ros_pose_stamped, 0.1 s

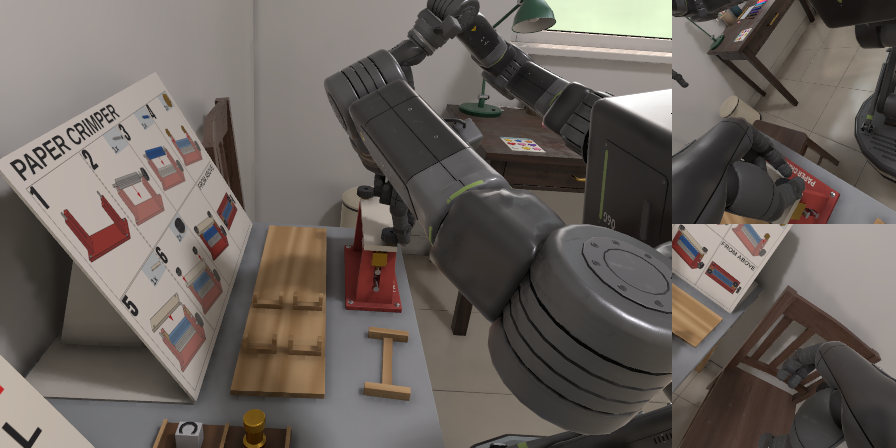R 432 -331 188, 0 0 -100, 100 1 0, 58, tips 15 10 124, 24 83 126, 6 83 125, -10 40 66, -21 39 60. L 424 25 121, 0 -1 -100, 51 86 -1, 0, tips 24 -39 123, 16 -59 125, 6 -44 67, -10 -42 60, -21 -40 54. Base. Camera 522 616 423, -2 -89 -45, -100 -1 7
right_pose: {position: {x: 0.4317, y: -0.3313, z: 0.1881}, orientation: {x: -0.704, y: -0.710, z: -0.003, w: 0.001}}
right_gripper: {position: 0.0583}
right_thumb: {thumb_x: 0.0150, thumb_y: 0.0099, thumb_z: 0.1242}
right_index: {index_x: 0.0238, index_y: 0.0834, index_z: 0.1256}
right_middle: {middle_x: 0.0063, middle_y: 0.0830, middle_z: 0.1252}
right_ring: {ring_x: -0.0096, ring_y: 0.0404, ring_z: 0.0662}
right_little: {little_x: -0.0210, little_y: 0.0389, little_z: 0.0597}
left_pose: {position: {x: 0.4239, y: 0.0253, z: 0.1212}, orientation: {x: -0.262, y: -0.965, z: 0.003, w: 0.001}}
left_gripper: {position: 0.0000}
left_thumb: {thumb_x: 0.0242, thumb_y: -0.0389, thumb_z: 0.1226}
left_index: {index_x: 0.0159, index_y: -0.0593, index_z: 0.1248}
left_middle: {middle_x: 0.0063, middle_y: -0.0444, middle_z: 0.0665}
left_ring: {ring_x: -0.0100, ring_y: -0.0419, ring_z: 0.0596}
left_little: {little_x: -0.0212, little_y: -0.0402, little_z: 0.0539}
base: {forward: 0.0000, left: 0.0000, turn_left: 0.000}

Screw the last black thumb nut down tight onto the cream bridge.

right_pose: {position: {x: 0.4324, y: -0.3315, z: 0.1877}, orientation: {x: -0.704, y: -0.710, z: -0.002, w: 0.001}}
right_gripper: {position: 0.0586}
right_index: {index_x: 0.0237, index_y: 0.0839, index_z: 0.1255}
right_middle: {middle_x: 0.0063, middle_y: 0.0831, middle_z: 0.1253}
right_ring: {ring_x: -0.0096, ring_y: 0.0405, ring_z: 0.0654}
right_little: {little_x: -0.0207, little_y: 0.0388, little_z: 0.0597}
left_pose: {position: {x: 0.4271, y: 0.0253, z: 0.1205}, orientation: {x: -0.262, y: -0.965, z: 0.002, w: 0.000}}
left_gripper: {position: 0.0206}
left_thumb: {thumb_x: 0.0144, thumb_y: -0.0199, thumb_z: 0.1243}
left_index: {index_x: 0.0151, index_y: -0.0718, index_z: 0.1257}
left_middle: {middle_x: 0.0064, middle_y: -0.0424, middle_z: 0.0721}
left_ring: {ring_x: -0.0100, ring_y: -0.0393, ring_z: 0.0641}
left_little: {little_x: -0.0205, little_y: -0.0388, little_z: 0.0594}
base: {forward: 0.0000, left: 0.0001, turn_left: 0.000}
